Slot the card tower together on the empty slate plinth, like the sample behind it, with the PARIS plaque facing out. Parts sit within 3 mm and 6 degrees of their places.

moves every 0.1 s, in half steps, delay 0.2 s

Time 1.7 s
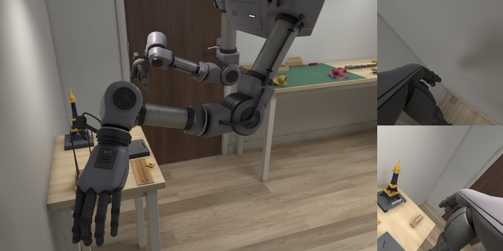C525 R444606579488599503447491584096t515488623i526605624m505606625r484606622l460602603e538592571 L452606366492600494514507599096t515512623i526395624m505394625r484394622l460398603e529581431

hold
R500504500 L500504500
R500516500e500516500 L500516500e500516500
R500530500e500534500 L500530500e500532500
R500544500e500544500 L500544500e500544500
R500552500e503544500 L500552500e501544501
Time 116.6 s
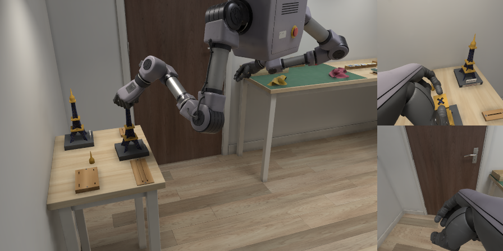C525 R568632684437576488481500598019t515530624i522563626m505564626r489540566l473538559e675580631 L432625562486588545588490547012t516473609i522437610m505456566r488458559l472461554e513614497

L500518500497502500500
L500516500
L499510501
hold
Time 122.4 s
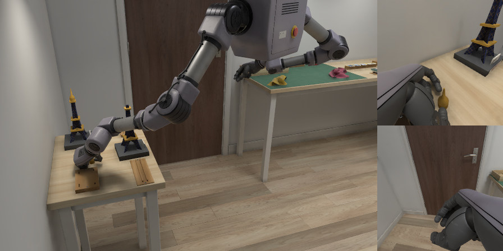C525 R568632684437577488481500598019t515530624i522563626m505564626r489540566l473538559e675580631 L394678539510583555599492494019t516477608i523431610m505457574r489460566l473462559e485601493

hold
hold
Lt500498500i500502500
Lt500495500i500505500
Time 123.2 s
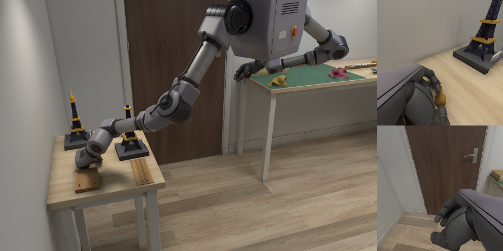C525 R568632684437576488481500598019t515530624i522563626m505564626r489540566l473538559e675580631 L394680540510583555599492494012t516473608i523435610m505457574r489460566l473462559e485602495

Lt500498500i500505500
Lt500500499i500501499
Lt500496498i500504497m500500498r500500498l500500498
Lt501493497i500506496m500500497r500500497
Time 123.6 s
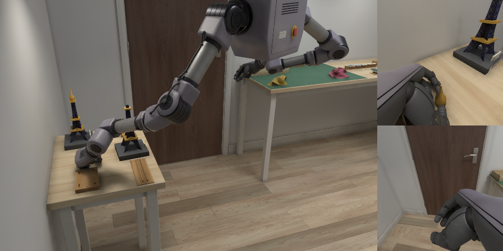C525 R568632684437576488481500598019t515530624i522563626m505564626r489540566l473538559e675580631 L394680540510583555599492494009t516472608i522439610m505457574r489460566l473462559e485602495

Lm500500497l500500497
Lt501492498i499508497m500500497r500500497
Lm500500497r500500497l500500498
Lt501492498m500500497l500500498
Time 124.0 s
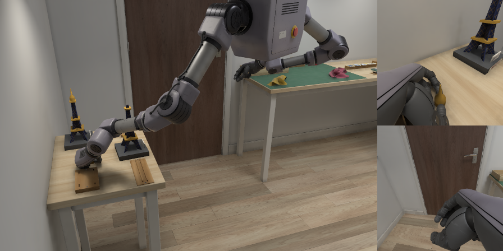C525 R568632684437576488481500598019t515530624i522563626m505564626r489540566l473538559e675580631 L394680540510583555599492494008t516471607i522440609m505457571r489460563l473462557e485602495

Li499508496m500500497r500500497l500500498
hold
L500492500m500500497r500499497l500499498
L500484500
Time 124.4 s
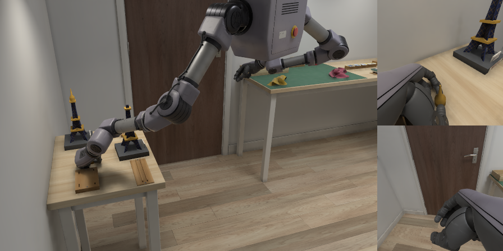C525 R568632684437576488481500598019t515530624i522563626m505564626r489540566l473538559e675580631 L394680540510583555599492494007t515471608i522440610m505456567r489460560l473462554e485602495

L499470499
L500462500m500499498r500499499l500499498
L500466500
L501476501
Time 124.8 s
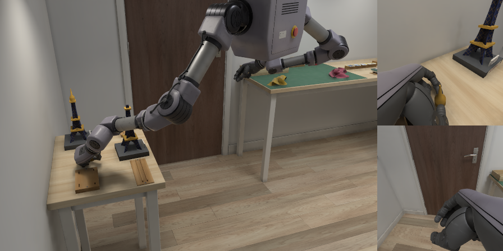C525 R568632684437576487481500598019t515530624i522563626m505564626r489540566l473538559e675580631 L394675540510583555600492494007t515471608i522440610m505456564r488459557l473461552e486600492

Lr500499499l500499500
L500496500
hold
hold
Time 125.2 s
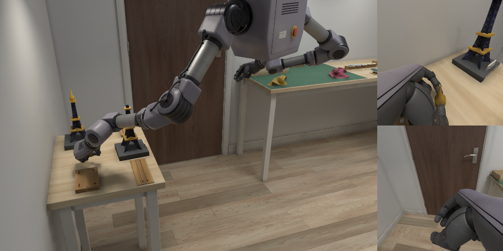C525 R568632684437576487481500598019t515530624i522563626m505564626r489540566l473538559e675580631 L394671540510583555599492494008t515471608i522440610m505455563r488457556l472460551e486598488

L504494502500498500500
L510484505500496500500
L519468509500492500500
L528450516500486500500
L540432523500480500500
